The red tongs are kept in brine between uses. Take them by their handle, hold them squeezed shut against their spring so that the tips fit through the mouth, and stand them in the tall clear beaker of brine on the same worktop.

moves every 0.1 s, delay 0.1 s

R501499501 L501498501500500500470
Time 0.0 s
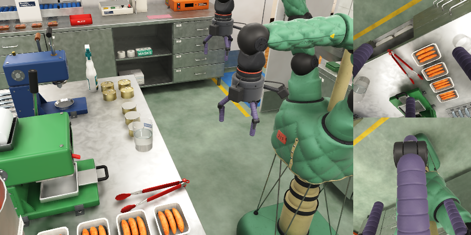C532 R544620554500600500471500596102e616556605 L545624435500600500529500404102e629571462

L497503504
L489510510500500501500
L479521517500500502500
L468530524499499503500
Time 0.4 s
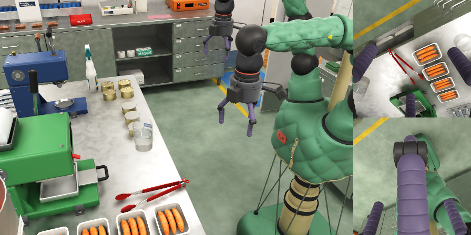C532 R544620554500600500471500596102e616556604 L543627437499600500529500404076e627572463

L462538529499499503500
L459541532499499504500
L459544531500499504500
L460544531500499504500
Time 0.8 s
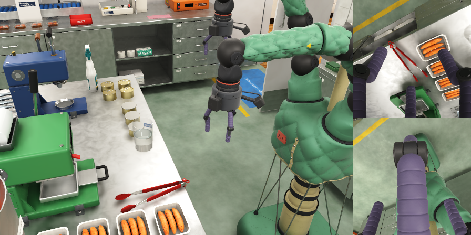C532 R544620554500600500471500596102e616556604 L530640447496600499530501405072e618577466

R502498500 L461546529500499504500
L461547529500499504500
L462549527499499504500
L463550526499499504500
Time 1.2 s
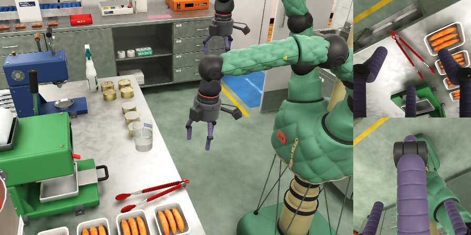C532 R544620554500600500471500596102e616556605 L517655456493600499531502405072e608585469

L464552524499499505500
L465553523500499505500
L468555521500499505500
L470557519500499504500
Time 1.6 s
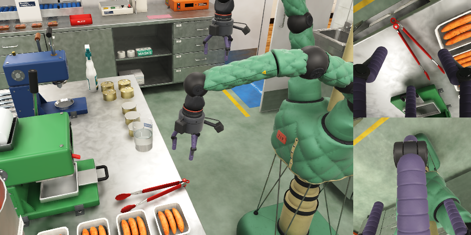C532 R544620554500600500471500596102e616556605 L505673463489599499532502405072e598596473

L472559515499499504500
L475561512499499504500
L480556508499499504500
L487548505500499504500
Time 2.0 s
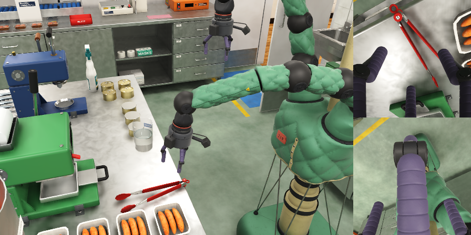C532 R544620554500600500471500596102e616556605 L497692468486599498533503406072e591609476

L492532502
L497517500
hold
hold
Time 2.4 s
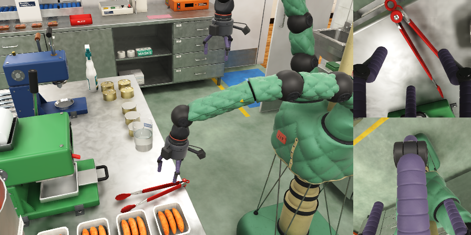C532 R544620554500600500471500596102e616556605 L494700468483599498534504406072e589614476

hold
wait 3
L502498500
L503497500
hold
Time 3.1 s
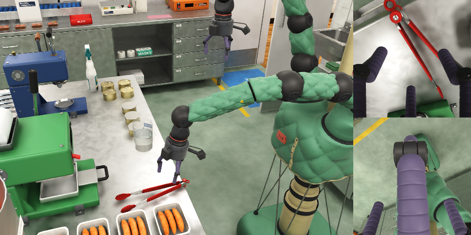C532 R544620554500600500471500596102e616556605 L494701468483599498533504406072e589614476

hold
hold
hold
L498512499
L494526498
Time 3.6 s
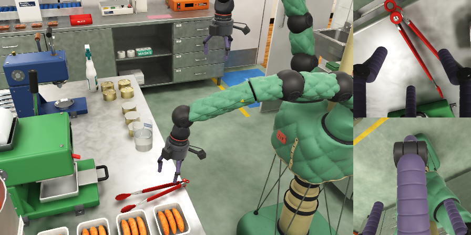C532 R544620554500600500471500596102e616556605 L495700468483599498533504406072e589614476

L493535498
L494534498
L496525499
L498517499
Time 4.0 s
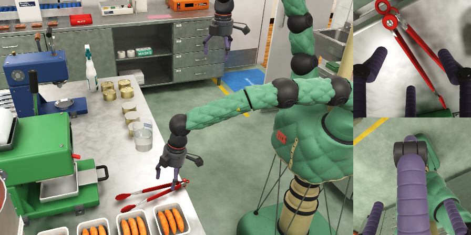C532 R544620554500600500471500596102e616556605 L492711468483599498534504406072e586624477

hold
hold
L501500500
L502499500500501500460
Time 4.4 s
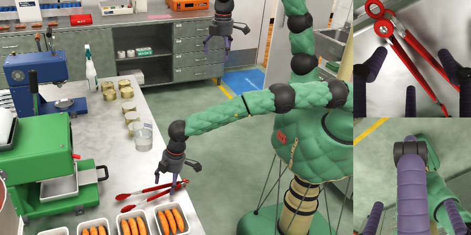C532 R544620554500600500471500596102e616556605 L492714467483599498533504406072e585626477

L502499500500501500460
L502498500500500500460
L502498500500500500460
L502498501500500500460
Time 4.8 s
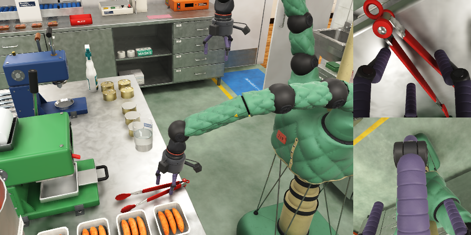C532 R544620554500600500471500596102e616556605 L492714467483599498533504406047e585626477

L501499501500500500490
L501499501500500500490
L501499500500500501490
L501499500500500501490
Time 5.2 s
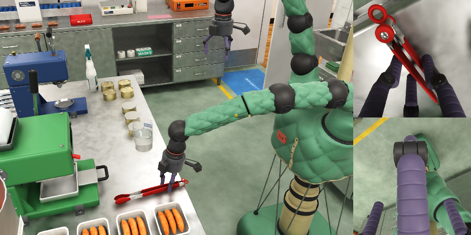C532 R544620554500600500471500596102e616556605 L492714468483599498533504406032e585626477

L502499499500500501490
L502498500500500500474
hold
hold
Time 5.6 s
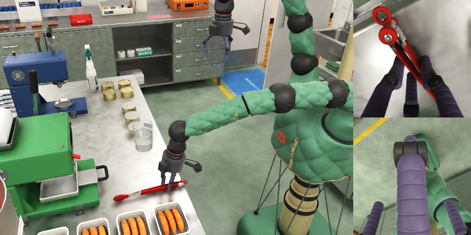C532 R544620554500600500471500596102e616556605 L492714468483598498533504406023e585626477

hold
hold
hold
L501486503501499500500
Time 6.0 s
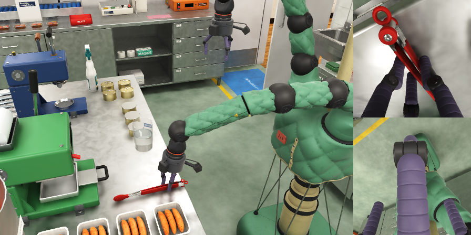C532 R544620554500600500471500596102e616556605 L492714467483598498533504406022e585626477

L500472506503496500500
L497455514508492500500
L495445523512487500500
L494443530516484499500
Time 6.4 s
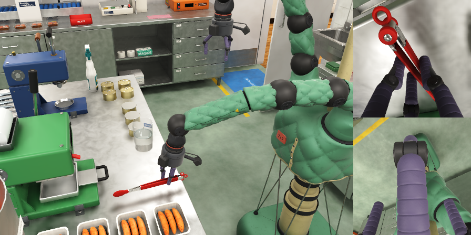C532 R544620554500600500471500596102e616556605 L491704471483599503540510409022e586621478

L492445534517482499500
L491450535518481499500
L490453536518481499500
L489454536518481500500
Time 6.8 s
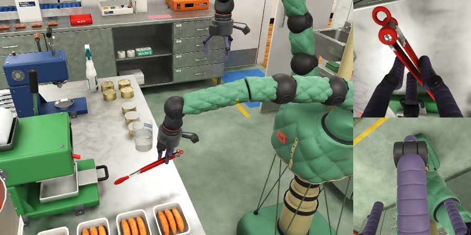C532 R544620554500600500471500596102e616556605 L488688482483597518558525422022e585619481

L489456536518481500500
L489456536518481500500
L489458536518481499500
L488459535518481499500
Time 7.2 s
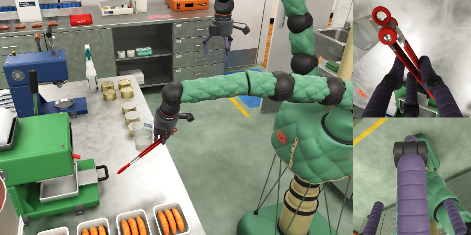C532 R544620554500600500471500596102e616556605 L484674493478592533573538443022e584618484

L487460534518481500500
L487461534518481500500
L487461533518481500500
L487462532518481500500
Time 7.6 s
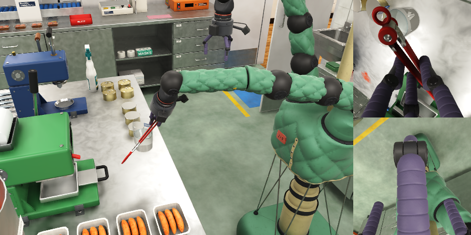C532 R544620554500600500471500596102e616556605 L479662504471585545583545468022e584618487

L487464531518481500500
L487465530518481500500
L487465529518481500500
L487467527518481500500
